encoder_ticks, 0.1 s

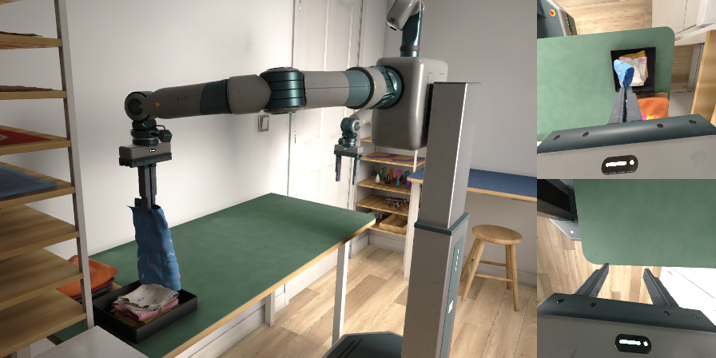R joints 81 58 -116 133 -118 70 -3, 396 -282 930, 0 0 -100, 100 -9 0, 80. L joints 62 90 -70 67 93 -82 -19, 399 832 1062, 0 0 -100, -8 100 0, 4. Torso joints 856. Base. Camera -464 1469 1396, 58 -78 -24, -80 -61 2
2971,2709,731,3564,708,2840,2011,80,2748,3070,1253,2805,3110,1111,1833,4,856,0,0,2048

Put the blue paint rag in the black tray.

2971,2709,731,3564,708,2840,2011,80,2733,3050,1245,2748,3113,1137,1783,6,856,0,0,2048
